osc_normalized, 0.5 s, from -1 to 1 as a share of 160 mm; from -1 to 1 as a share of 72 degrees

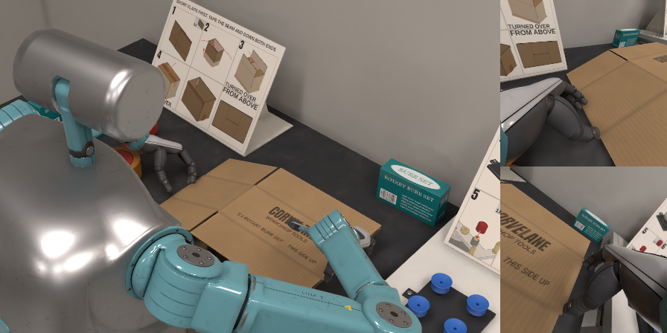R 522 -169 855, 0 14 -99, 100 2 0, 84, tips 15 -3 124, 21 96 125, 4 96 125. L 466 313 806, -14 -64 -76, -99 4 15, 52, tips 15 -14 124, 21 -80 125, 4 -80 126. Base. Camera -334 -808 1984, 52 57 -64, 73 -68 0

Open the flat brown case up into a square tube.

[-0.009, 0.100, 0.212, 0.075, 0.008, -0.002, -0.63, -0.034, 0.023, 0.000, -0.022, -0.014, -0.001, 0.000, -0.011, 0.000, -0.004, 0.015, 0.008, 0.000, -0.010, 0.011, -0.12, 0.000, 0.000, 0.000, 0.000, 0.000, 0.000, 0.000, 0.000, 0.000, 0.000, 0.000, 0.000]
